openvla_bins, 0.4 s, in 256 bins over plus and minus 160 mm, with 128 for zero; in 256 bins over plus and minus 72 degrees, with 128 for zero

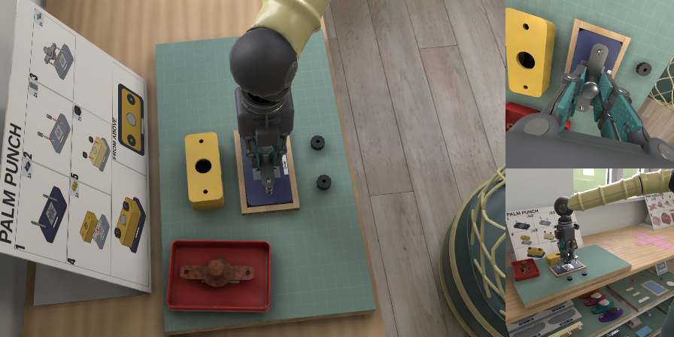R 20 -32 978, 3 45 89, 99 -10 2, 23. Camera 964, -3 -45 -89

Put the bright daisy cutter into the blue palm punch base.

129 128 130 128 128 128 39
